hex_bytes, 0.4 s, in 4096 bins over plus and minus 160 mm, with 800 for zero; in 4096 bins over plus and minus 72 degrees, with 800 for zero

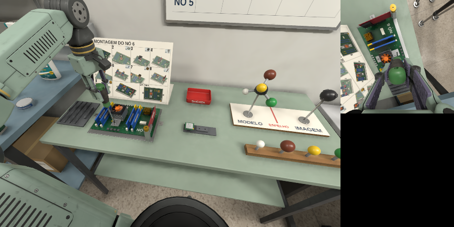R -249 329 427, 0 100 0, -49 0 -87, 32. Base. Head 9 46. Camera 529, 0 72 70, 100 0 0

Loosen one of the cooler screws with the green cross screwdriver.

8007FA87380080390DCEC800800800800800
